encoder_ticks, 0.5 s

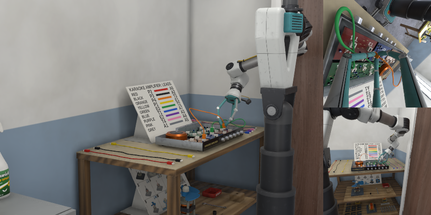R joints 52 73 -72 74 128 -76 -106, 444 -459 913, -3 66 -75, -3 75 66, 11, tips 0 -13 197, 10 3 199, -11 4 198. Torso joints 496. Base. Camera -606 1649 1345, 55 -82 -15, -83 -56 0
2641,2883,1228,2888,3499,1180,842,11,0,-13,197,10,3,199,-11,4,198,496,0,0,2048

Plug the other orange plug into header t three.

2642,2892,1218,2926,3463,1212,877,0,0,-6,195,-6,-4,193,5,-4,192,496,0,0,2048
